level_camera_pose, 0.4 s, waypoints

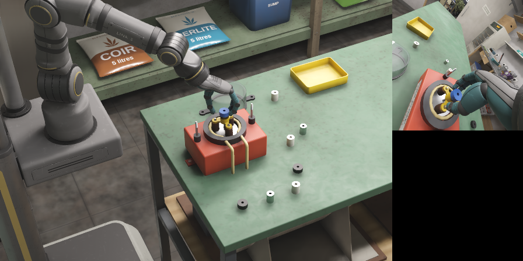R 13 1036 1289, 1 100 0, 99 -1 -10, 31, tips 12 20 105, 20 62 105, 5 64 106. Base. Camera 1173, -3 65 76, 100 5 0
R503759572501600500599499490031t500500500i500500500m500500500 B500500500

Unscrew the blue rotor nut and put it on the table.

R507759576500600500600500490027i500497500m500494498
